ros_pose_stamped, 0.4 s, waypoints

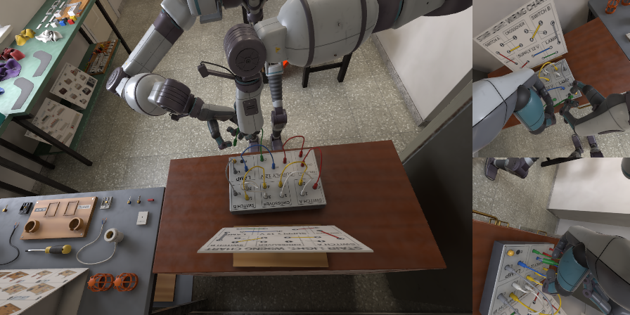R 617 -111 177, 69 41 -60, -65 72 -25, 18, tips 24 31 133, 26 83 135, 9 54 93. L 601 -69 259, -49 -9 -87, -85 -15 50, 0, tips 23 -49 134, 28 -64 136, 9 -56 78. Base. Camera 1030 -27 799, -49 -12 -86, 3 99 -16
right_pose: {position: {x: 0.6165, y: -0.1113, z: 0.1768}, orientation: {x: -0.368, y: 0.815, z: 0.051, w: 0.445}}
right_gripper: {position: 0.0176}
right_thumb: {thumb_x: 0.0242, thumb_y: 0.0306, thumb_z: 0.1330}
right_index: {index_x: 0.0256, index_y: 0.0830, index_z: 0.1351}
right_middle: {middle_x: 0.0087, middle_y: 0.0543, middle_z: 0.0929}
left_pose: {position: {x: 0.6010, y: -0.0686, z: 0.2586}, orientation: {x: 0.740, y: -0.622, z: -0.164, w: 0.198}}
left_gripper: {position: 0.0000}
left_thumb: {thumb_x: 0.0234, thumb_y: -0.0494, thumb_z: 0.1344}
left_index: {index_x: 0.0278, index_y: -0.0640, index_z: 0.1357}
left_middle: {middle_x: 0.0086, middle_y: -0.0565, middle_z: 0.0780}
base: {forward: 0.0000, left: 0.0000, turn_left: 0.000}

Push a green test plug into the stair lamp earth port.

right_pose: {position: {x: 0.6154, y: -0.1123, z: 0.1771}, orientation: {x: -0.367, y: 0.814, z: 0.050, w: 0.447}}
right_gripper: {position: 0.0089}
right_thumb: {thumb_x: 0.0242, thumb_y: 0.0361, thumb_z: 0.1331}
right_index: {index_x: 0.0269, index_y: 0.0750, index_z: 0.1352}
right_middle: {middle_x: 0.0087, middle_y: 0.0544, middle_z: 0.0924}
left_pose: {position: {x: 0.5996, y: -0.0692, z: 0.2592}, orientation: {x: 0.740, y: -0.622, z: -0.164, w: 0.198}}
left_thumb: {thumb_x: 0.0255, thumb_y: -0.0586, thumb_z: 0.1292}
left_index: {index_x: 0.0297, index_y: -0.0559, index_z: 0.1307}
left_middle: {middle_x: 0.0086, middle_y: -0.0565, middle_z: 0.0777}
